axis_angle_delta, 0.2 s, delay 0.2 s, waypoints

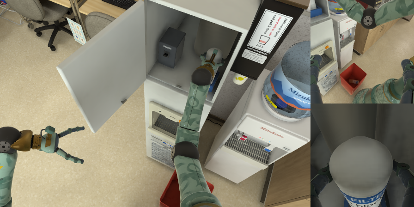R 546 -461 1357, 66 -66 -34, -71 -71 0, 55, tips 0 -34 96, 0 32 97. L 325 59 1421, -19 -90 -40, -98 16 11, 83, tips 0 50 96, 0 -49 97. Camera 61 -53 2021, 47 -17 -87, -31 -95 2

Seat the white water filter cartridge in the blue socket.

right position: 0.0 0.0 0.0; rotation: 0.03 0.00 1.00 0.5; gripper: 4.0; thumb: 0.0 2.7 -0.6; index: 0.0 -3.7 -1.3
left position: 0.0 0.0 0.0
